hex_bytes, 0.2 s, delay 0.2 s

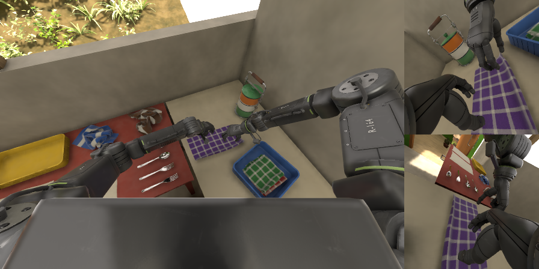R 153 640 336, 0 100 0, -99 0 16, 46, tips 12 10 105, 20 68 106, 5 69 105, -8 34 56, -18 33 50. L 31 642 365, 3 100 -3, -65 0 -76, 46, tips 12 -10 104, 20 -68 105, 5 -69 105, -8 -34 56, -18 -33 50. Base. Head 0 60. Camera 1536, 0 87 50, 100 0 0

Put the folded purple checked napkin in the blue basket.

83889F7F57FD7FE66F6EC8008008008008008008008008008008008008008008007DC75E7F87F97ED9826EB800800800800800800800800800800800800800800800800800800800800
